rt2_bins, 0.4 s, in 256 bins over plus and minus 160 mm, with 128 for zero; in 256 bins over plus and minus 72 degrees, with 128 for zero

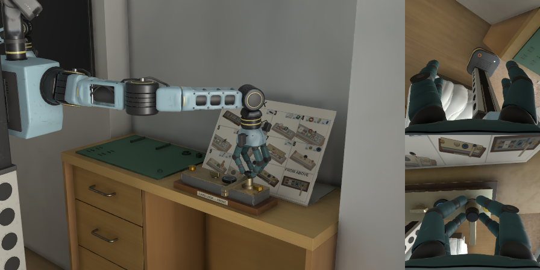R 309 -732 106, 7 -2 -100, -13 -99 1, 15, tips 19 -17 130, 19 14 130, -19 19 131, -19 -19 131. L 299 300 257, 0 0 -100, 39 -92 0, 112, tips 19 66 131, 19 -66 131, -19 -66 131, -19 66 131. Base. Camera -931 -1423 613, 79 55 -27, 58 -82 0

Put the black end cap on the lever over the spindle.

0 128 128 125 128 128 128 223 128 128 128 128 128 128 128 128 128 128 128 128 128 128 128 128 128 128 0 128 128 128 128 128 128 128 128 128 128 128 128 128 128 128
